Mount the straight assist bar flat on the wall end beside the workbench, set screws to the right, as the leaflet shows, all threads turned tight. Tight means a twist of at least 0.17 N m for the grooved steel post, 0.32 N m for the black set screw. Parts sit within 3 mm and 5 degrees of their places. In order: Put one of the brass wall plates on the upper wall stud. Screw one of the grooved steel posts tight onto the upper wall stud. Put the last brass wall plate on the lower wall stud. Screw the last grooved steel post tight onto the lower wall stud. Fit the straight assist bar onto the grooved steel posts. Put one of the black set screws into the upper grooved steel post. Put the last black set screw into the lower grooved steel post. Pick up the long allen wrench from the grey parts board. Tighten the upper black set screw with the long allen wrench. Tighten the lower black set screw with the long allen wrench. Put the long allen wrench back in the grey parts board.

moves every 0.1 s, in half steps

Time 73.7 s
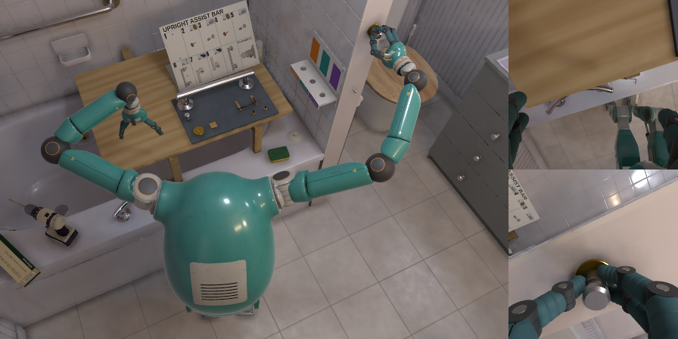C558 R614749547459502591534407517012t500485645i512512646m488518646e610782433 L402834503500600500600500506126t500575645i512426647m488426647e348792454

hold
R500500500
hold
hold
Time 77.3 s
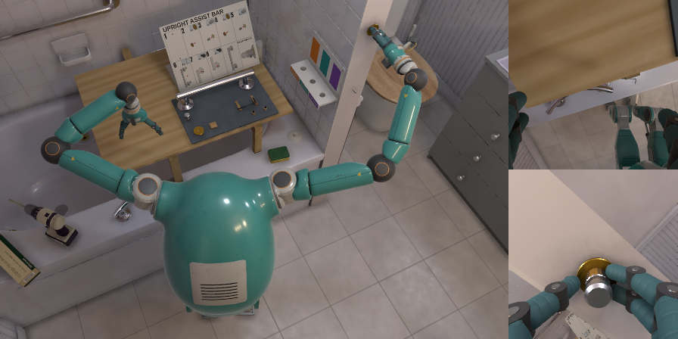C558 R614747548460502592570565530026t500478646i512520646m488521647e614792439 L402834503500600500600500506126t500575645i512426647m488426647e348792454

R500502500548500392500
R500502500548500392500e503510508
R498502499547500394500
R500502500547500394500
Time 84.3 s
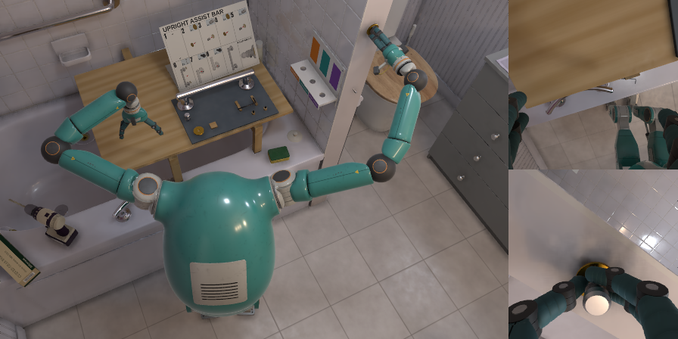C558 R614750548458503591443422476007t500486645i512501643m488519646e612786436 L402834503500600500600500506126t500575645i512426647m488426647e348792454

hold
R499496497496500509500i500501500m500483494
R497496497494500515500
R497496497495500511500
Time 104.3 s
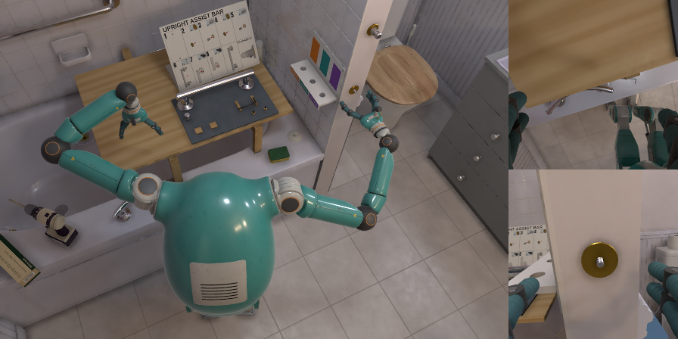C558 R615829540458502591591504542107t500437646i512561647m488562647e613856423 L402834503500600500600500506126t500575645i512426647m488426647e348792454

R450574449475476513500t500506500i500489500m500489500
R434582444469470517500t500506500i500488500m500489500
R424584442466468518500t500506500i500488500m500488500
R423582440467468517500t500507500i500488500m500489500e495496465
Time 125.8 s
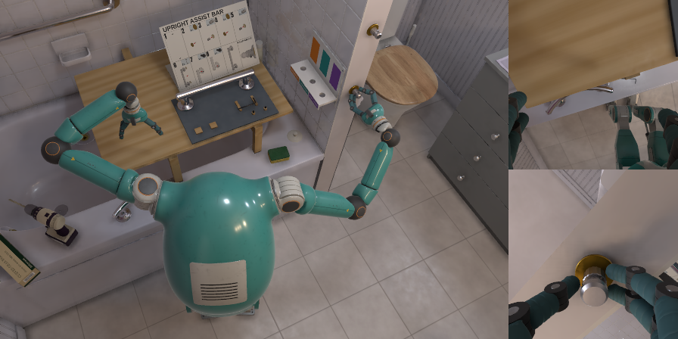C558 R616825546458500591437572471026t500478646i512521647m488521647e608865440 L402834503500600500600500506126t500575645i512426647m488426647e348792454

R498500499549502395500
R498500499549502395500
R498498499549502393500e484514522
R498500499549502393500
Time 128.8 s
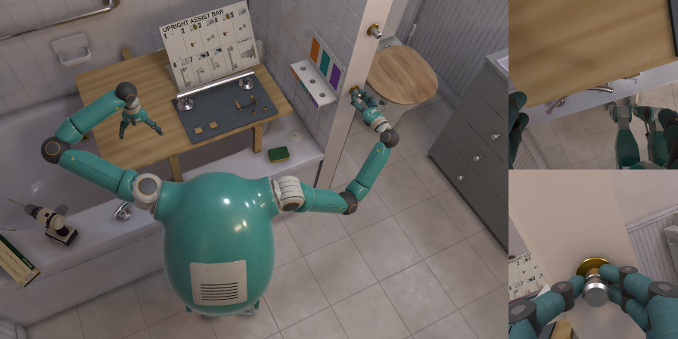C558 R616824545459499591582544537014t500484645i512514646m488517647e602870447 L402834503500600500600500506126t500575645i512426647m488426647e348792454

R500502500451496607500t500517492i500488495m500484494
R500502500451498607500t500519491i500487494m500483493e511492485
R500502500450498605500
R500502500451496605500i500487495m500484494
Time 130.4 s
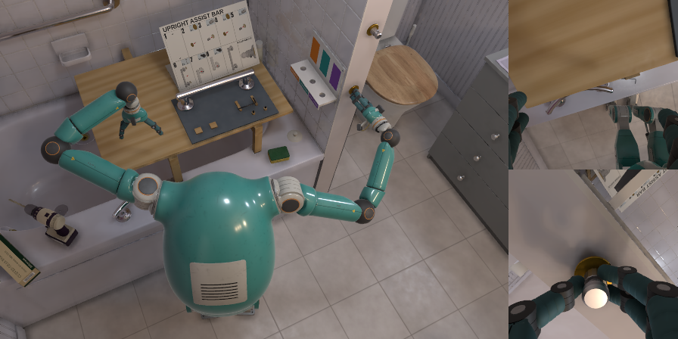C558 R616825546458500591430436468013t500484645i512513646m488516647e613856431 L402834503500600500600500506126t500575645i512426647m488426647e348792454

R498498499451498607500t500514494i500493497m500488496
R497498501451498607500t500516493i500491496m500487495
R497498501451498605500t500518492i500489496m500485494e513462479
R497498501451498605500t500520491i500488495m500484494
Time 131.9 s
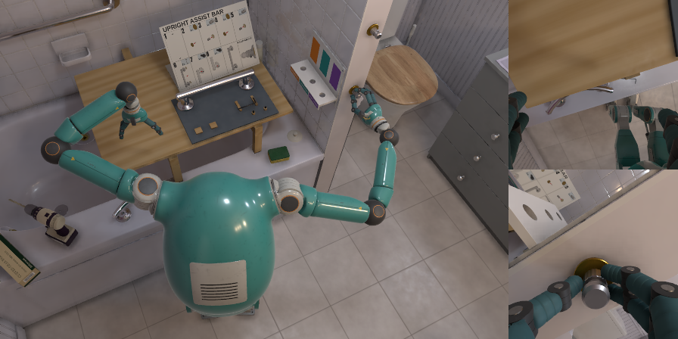C558 R615825546458499591544412520021t500480646i512516646m488520647e618843424 L402834503500600500600500506126t500575645i512426647m488426647e348792454

Ri500503500
Rt500498500i500503500m500501500
hold
Ri500502500
R501500498512500472500
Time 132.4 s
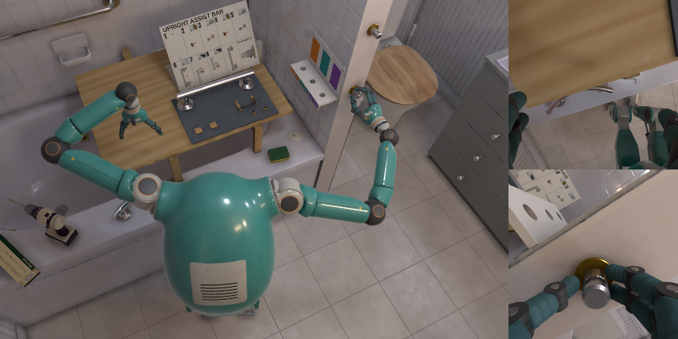C558 R615825546458499591544412520026t500478645i512520646m488521647e618843424 L402834503500600500600500506126t500575645i512426647m488426647e348792454

R503500499532502429500
R502500501546502402500
R502500501549502395500e483550525
R502500501549502395500
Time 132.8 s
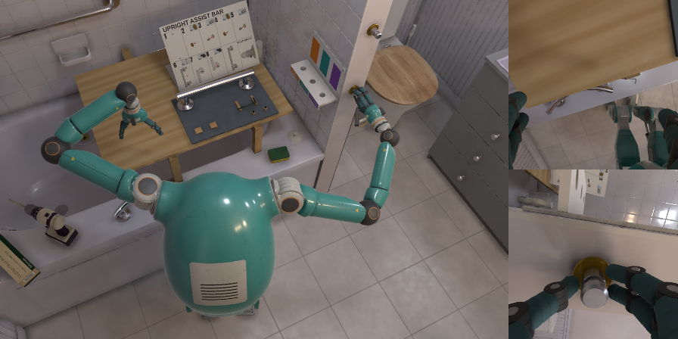C558 R616825546458500591473405487026t500478646i512520646m488521647e615851427 L402834503500600500600500506126t500575645i512426647m488426647e348792454

R502500501549502395500
R500500500549502395500
R500500500549502395500
R500498500549502395500
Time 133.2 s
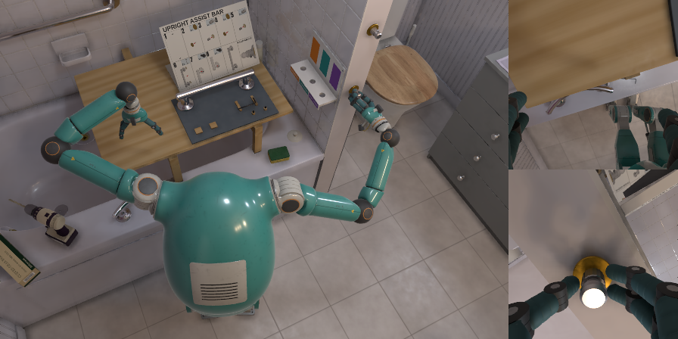C558 R616825546458500591416461461026t500478646i512520646m488521647e612858433 L402834503500600500600500506126t500575645i512426647m488426647e348792454

R502498501549502395500
R502498501549502393500e484526528
R500500500549502393500
R500500500549502395500
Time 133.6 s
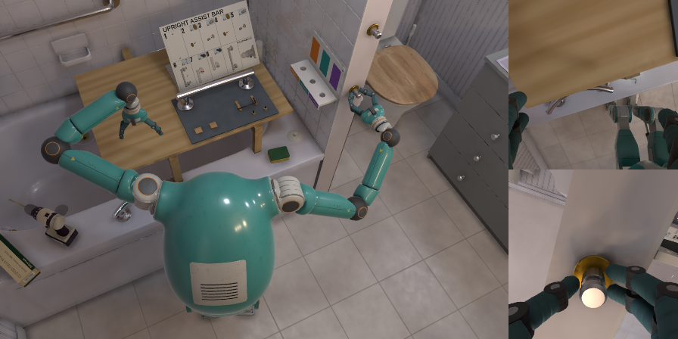C558 R616825546458500591419546463026t500478646i512520646m488521647e609863438 L402834503500600500600500506126t500575645i512426647m488426647e348792454

R500498500549502395500
R500498500549502395500
R498498499549502395500
R498498499549502393500e484516522
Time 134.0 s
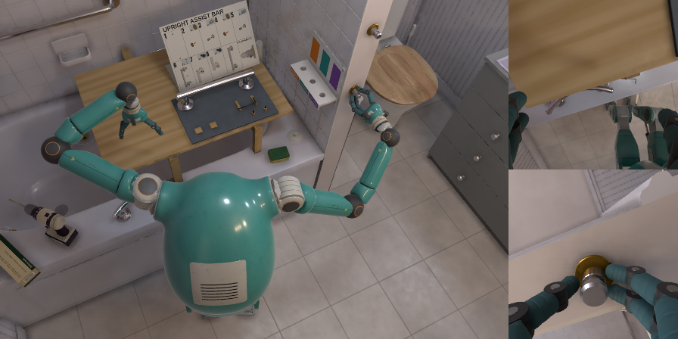C558 R616824546458500591480597490026t500478646i512520646m488521647e606866442 L402834503500600500600500506126t500575645i512426647m488426647e348792454

R498498499551502394500
R500500500550502395500
R500500500549502395500
R498500499549502393500
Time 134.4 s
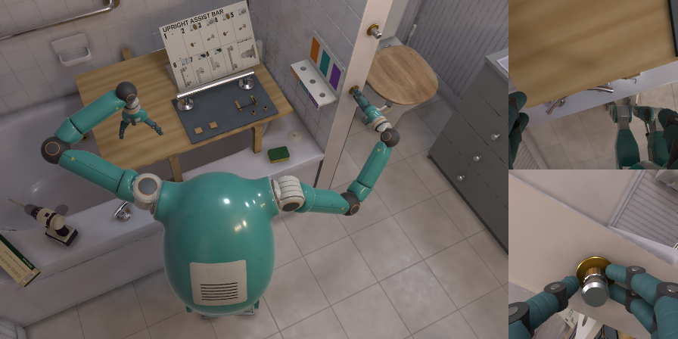C558 R616824546458500591555580525026t500478646i512520646m488521647e604869446 L402834503500600500600500506126t500575645i512426647m488426647e348792454

R498502499549502393500
R500502500549504395500e489510517
R500500500549502395500
R500500500549502393500
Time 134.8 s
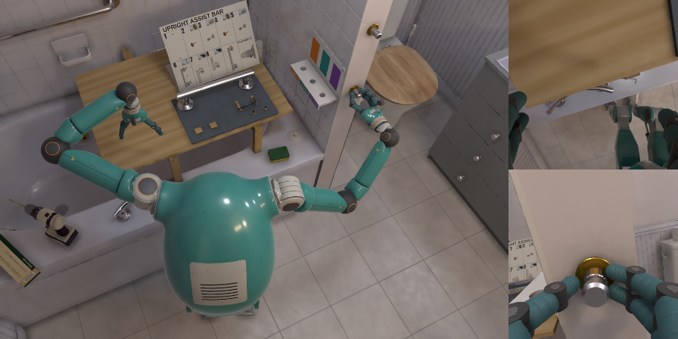C558 R616824546458500591591505542026t500478646i512520646m488521647e601871449 L402834503500600500600500506126t500575645i512426647m488426647e348792454

R501502498549502393500
R498502499537502422500
R500500500517500464500
hold
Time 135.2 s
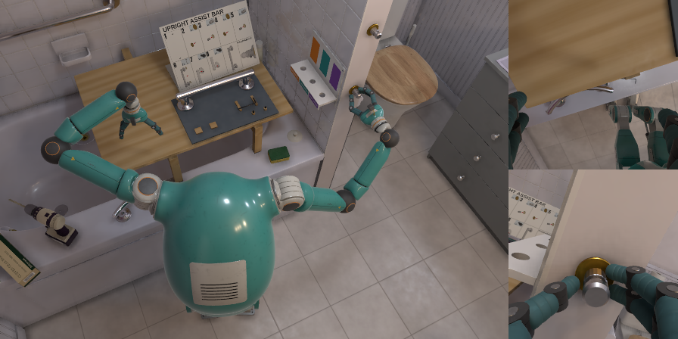C558 R616825545458499591582456537026t500478646i512520646m488521647e601871450 L402834503500600500600500506126t500575645i512426647m488426647e348792454

hold
Rt500501500m500498500
Rt500505500i500496501m500494500
hold
Rt500505500m500494500
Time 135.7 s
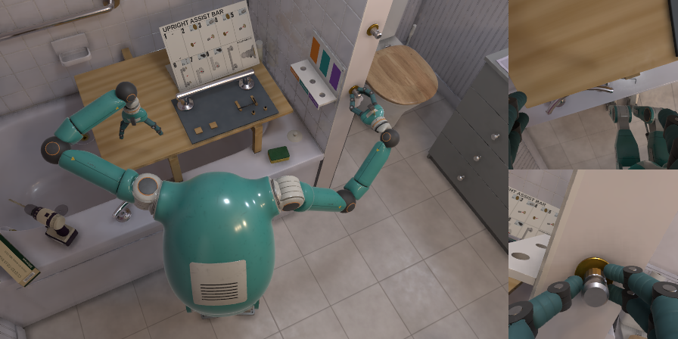C558 R616825545458499591582456537019t500481646i512518647m488517647e601871450 L402834503500600500600500506126t500575645i512426647m488426647e348792454

Rt500505500i500494500m500497500
Rt500500499i500494500m500499500
Rt500500499i500494499
Rt500506498i500497498m500494498
Rt500514496i500493497m500489496
Rt500516494i500491496m500487495
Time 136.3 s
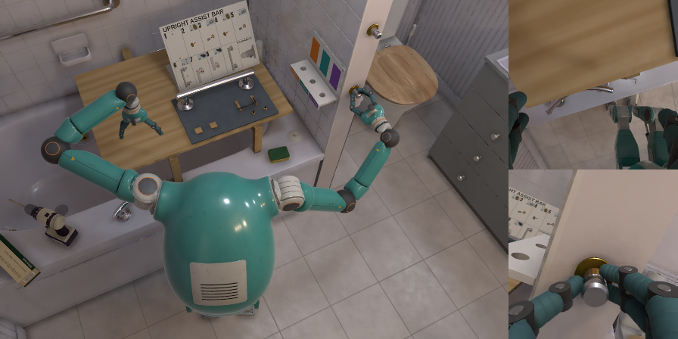C558 R615825545458499591582456538014t500484645i512514647m488516647e601871450 L402834503500600500600500506126t500575645i512426647m488426647e348792454

Ri500490496
R500500500487500527500m500487495e497502501
R500500500468500571500t500514494i500490496
R500500500454498598500
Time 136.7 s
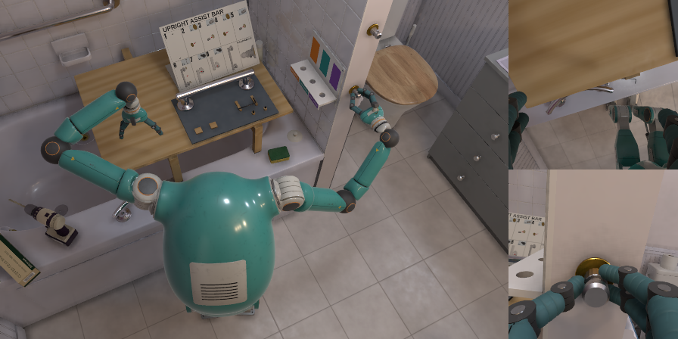C558 R615825546459499591591492541013t500484645i512514646m488516647e601871450 L402834503500600500600500506126t500575645i512426647m488426647e348792454

R500500500451498605500e508494490
R502500501451498605500t500516493i500488495m500485494
R500500500451498607500t500518492i500487495m500483494
R500500500451496607500t500519491i500486494m500483493
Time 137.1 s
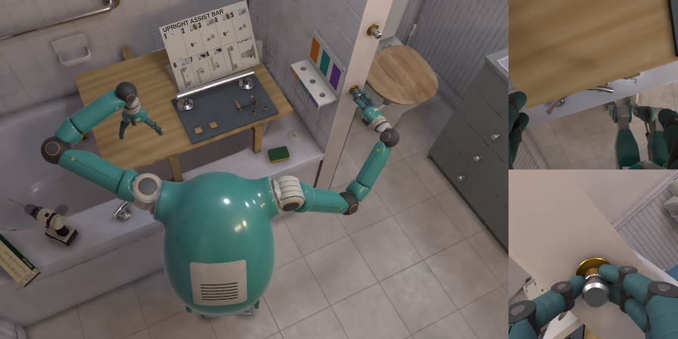C558 R616824546459500591564571529013t500484645i512513646m488516647e603870447 L402834503500600500600500506126t500575645i512426647m488426647e348792454

R500502500451496605500e508494490
R500502500451498605500
R500502500451498607500
R498502499451498607500e509490484
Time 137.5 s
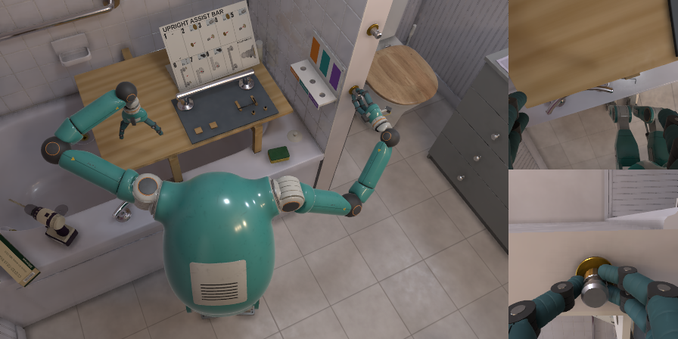C558 R616824546459500591492600496013t500484645i512513646m488515647e605868444 L402834503500600500600500506126t500575645i512426647m488426647e348792454

R498502499451496607500
R498500499451496607500
R498500499451498605500
R498500499451498605500e510488480
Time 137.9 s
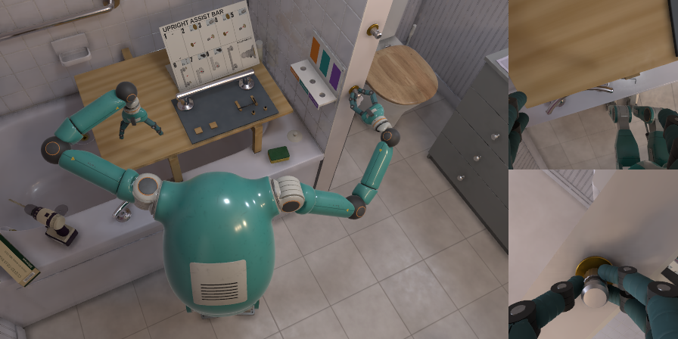C558 R616825546459500591426557466013t500484645i512513646m488515647e608865440 L402834503500600500600500506126t500575645i512426647m488426647e348792454

R498500499451498607500
R496500498451496607500
R496500498451498605500
R498500499451498605500i500488495e513480479
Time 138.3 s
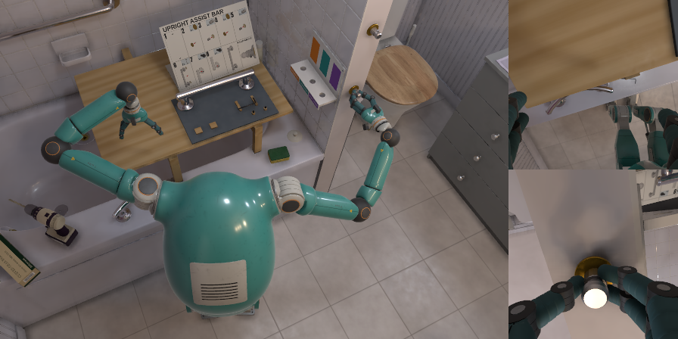C558 R616825546458501591412474460013t500484645i512513646m488515647e611861435 L402834503500600500600500506126t500575645i512426647m488426647e348792454

R498498499451498607500
R498498499452498608500
R498498499453498606500
R497498501451498605500
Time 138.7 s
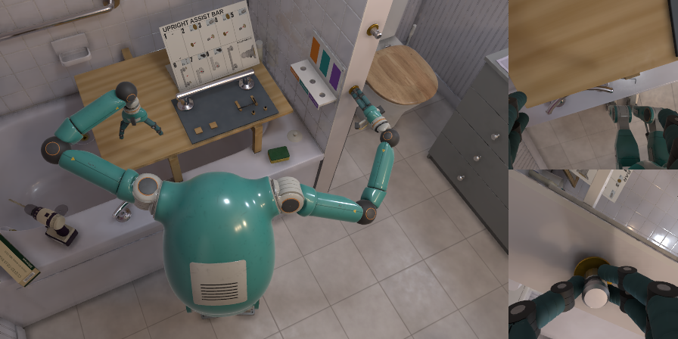C558 R616825546458500591462409482013t500484645i512513646m488515647e614855430 L402834503500600500600500506126t500575645i512426647m488426647e348792454

R497498501451498607500e516462478
R497498501451498607500
R499498502451498605500
R499498502465498579500
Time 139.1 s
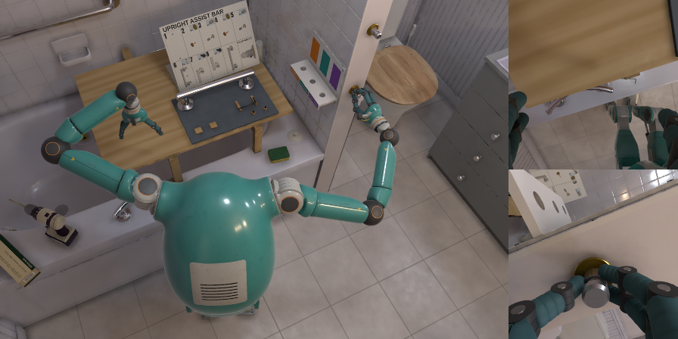C558 R615825546458500591536408517013t500484645i512513646m488515647e617846425 L402834503500600500600500506126t500575645i512426647m488426647e348792454

R499500502485500537500
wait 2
Rt500513495i500491497m500488496
Rt500504499i500497499m500496499
Rt500499500i500501500m500501500
Rt500498500i500502500m500502500
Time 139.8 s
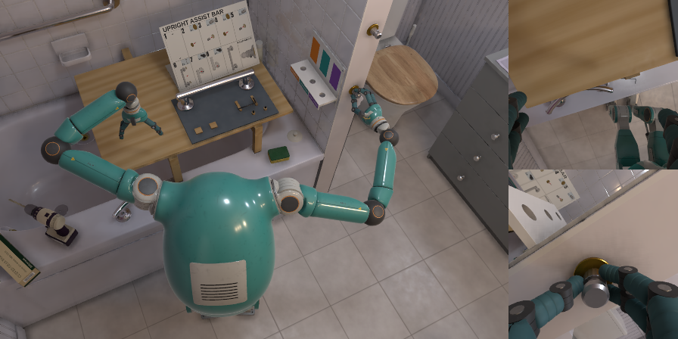C558 R615825546459499591545413520015t500483646i512514646m488516647e618844424 L402834503500600500600500506126t500575645i512426647m488426647e348792454

Rt500497500i500503500m500503500
Rt500497500i500504500m500504500
Rt500497500i500504500m500504500
Rt500499500
Rt500499500i500503500
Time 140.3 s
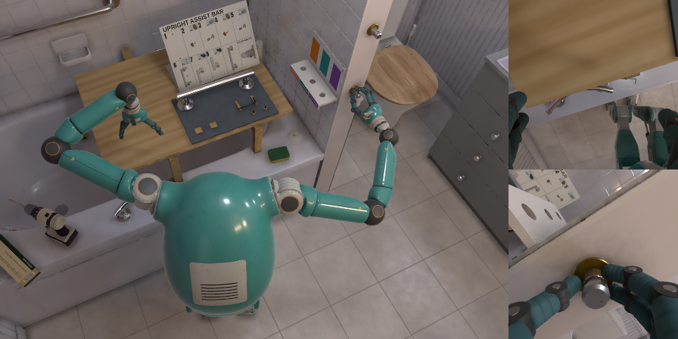C558 R615825546459499591544412520023t500479646i512518646m488520647e618844425 L402834503500600500600500506126t500575645i512426647m488426647e348792454

hold
R501500498505500489500
R501500498523500451500t500499500e493526512
R502500501538500414500
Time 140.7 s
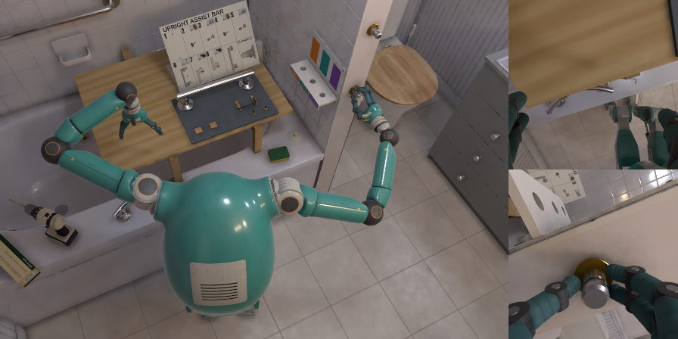C558 R615825546458499591521403509025t500478646i512520646m488522647e617846425 L402834503500600500600500506126t500575645i512426647m488426647e348792454

R502500501547502398500
R502500501549502395500m500499500
R502500501549502395500e483540525
R502500501549502395500
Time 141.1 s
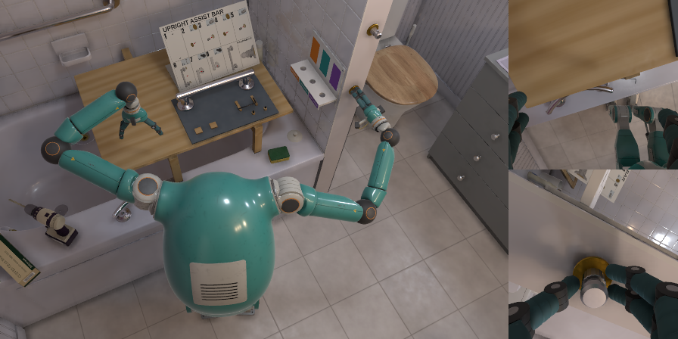C558 R616825546458500591447419475026t500478646i512520646m488521647e614855431 L402834503500600500600500506126t500575645i512426647m488426647e348792454

R500500500549502393500
R500498500549502393500
R500498500549502395500
R502498501549502395500e482528527
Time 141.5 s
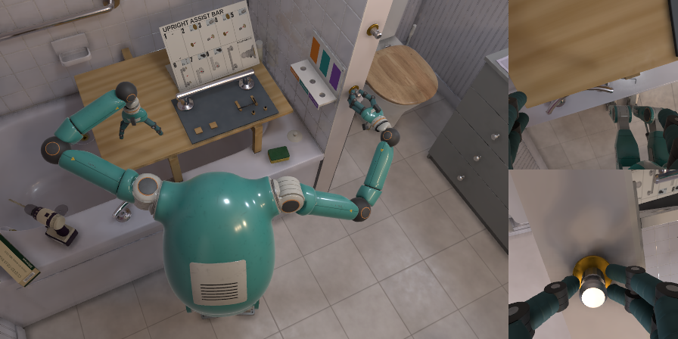C558 R616825546458500591411482459026t500478646i512520646m488521647e611860436 L402834503500600500600500506126t500575645i512426647m488426647e348792454

R502500501550502395500
R500500500550502395500
R501498498549504393500
R498498499549504393500
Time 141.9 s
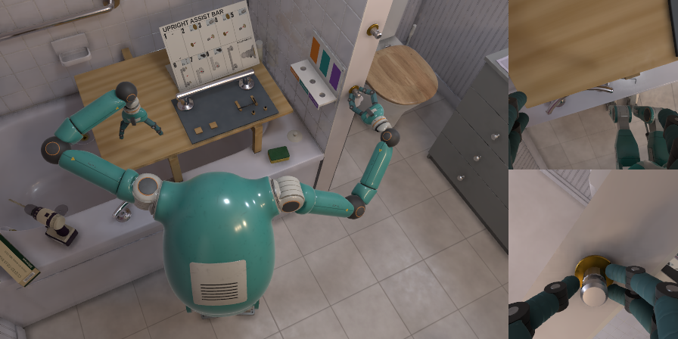C558 R616825546459500591437572471026t500478646i512520646m488521647e607865441 L402834503500600500600500506126t500575645i512426647m488426647e348792454

R498498499549502395500
R500498500549502395500
R500500500549502393500e487512521
R498500499549502393500
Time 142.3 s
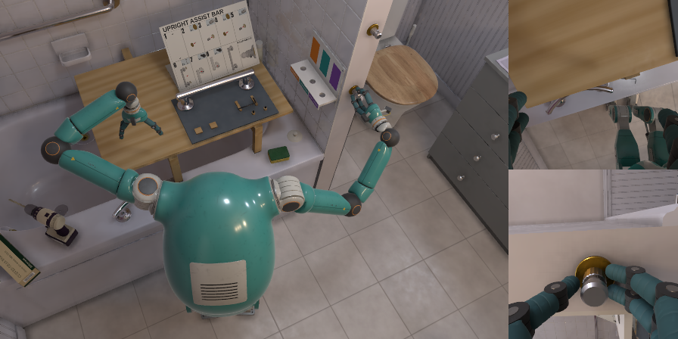C558 R616824546459500591499600500026t500478646i512520646m488521647e605868444 L402834503500600500600500506126t500575645i512426647m488426647e348792454

R498500499549502395500
R498500499549502395500
R498500499549502393500e489510517
R500500500549502393500
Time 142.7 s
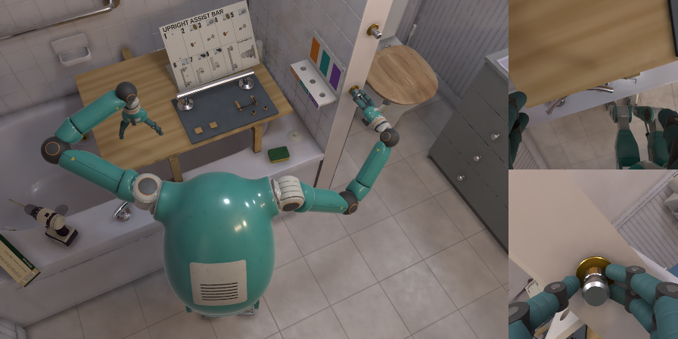C558 R615824546458500591575556535025t500478646i512520646m488521647e602870448 L402834503500600500600500506126t500575645i512426647m488426647e348792454

R500502500549502395500
R500502500549502395500
R498500499549502393500
R500500500545502404500e490506513
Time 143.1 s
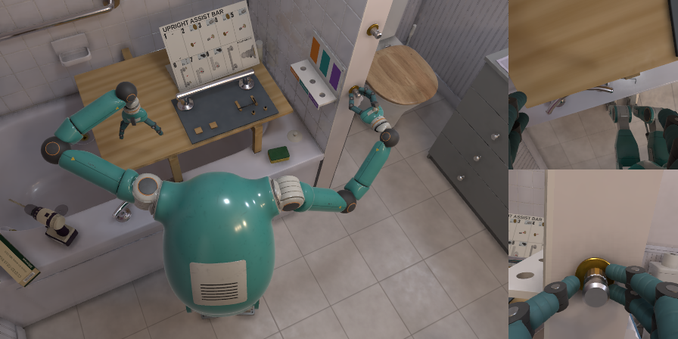C558 R615825546458500591590483541025t500478646i512520646m488521647e601871450 L402834503500600500600500506126t500575645i512426647m488426647e348792454

R500502500527502442500
hold
R500500500
hold
Rt500505500i500496501m500494500
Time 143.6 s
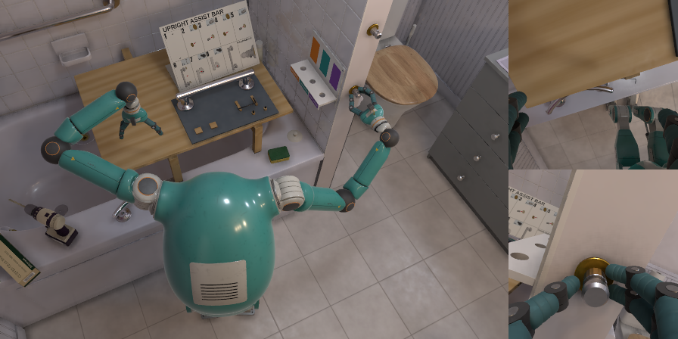C558 R615825546459500591582457537025t500478646i512520646m488521647e600872451 L402834503500600500600500506126t500575645i512426647m488426647e348792454

hold
Rt500505500i500495500m500494500
Rt500505500i500494500
Rt500500499i500494499m500499499
Rt500502499i500498499m500497499
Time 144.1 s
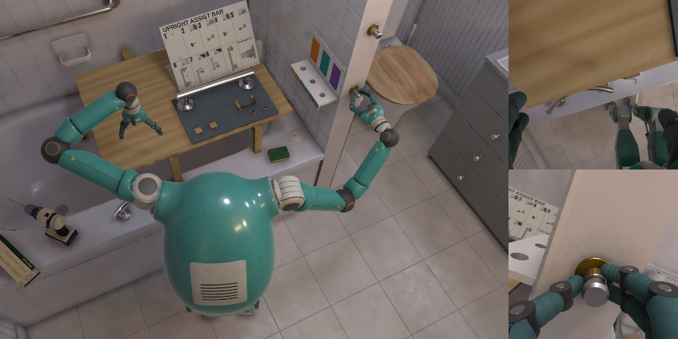C558 R615825546459500591582457537017t500482646i512515647m488517647e600872451 L402834503500600500600500506126t500575645i512426647m488426647e348792454

Rt500509496i500494497m500491497
Rt500517493i500489495m500486495
R500500500496500509500t500515494i500490496m500487495
R500500500480498548500i500490496
R501498498462498586500
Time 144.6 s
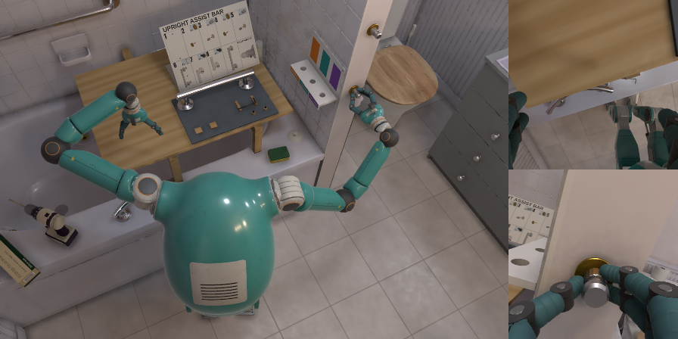C558 R615825546458499591587472540014t500484645i512514646m488515647e600871451 L402834503500600500600500506126t500575645i512426647m488426647e348792454

R501498498452498604500t500514494i500490496m500487495e506496490
R500498500451498605500t500516494i500489496m500486495
R500500500451498605500t500517493i500487495m500485494
R501500498451498607500t500518492m500484494e509494489
